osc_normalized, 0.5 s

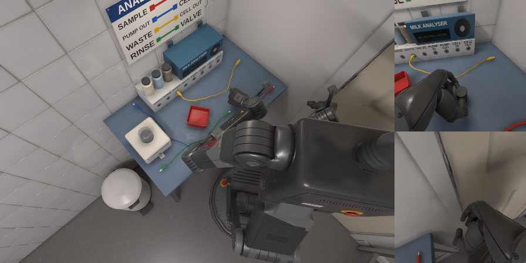R 360 -82 131, 64 30 -71, 25 -95 -17, 9, tips 17 30 106, 18 64 107, 6 44 74, -10 40 66, -22 39 60. L 398 222 26, 45 -21 -86, -43 -90 0, 14, tips 17 -27 107, 18 -66 108, 6 -45 63, -10 -42 57, -21 -40 52. Base. Camera -196 338 958, 37 6 -93, 18 -98 1

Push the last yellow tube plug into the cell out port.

[0.000, 0.000, 0.000, 0.000, 0.000, 0.000, 0.80, 0.000, 0.000, 0.000, 0.000, 0.000, 0.000, 0.000, 0.000, 0.000, 0.000, 0.000, 0.000, 0.000, 0.000, 0.000, 0.002, 0.003, 0.020, 0.000, 0.000, 0.000, 0.51, -0.003, 0.072, 0.007, -0.009, -0.085, 0.001, 0.000, 0.007, 0.032, 0.003, 0.010, 0.014, -0.002, 0.000, 0.019, 0.000, 0.000, 0.000]
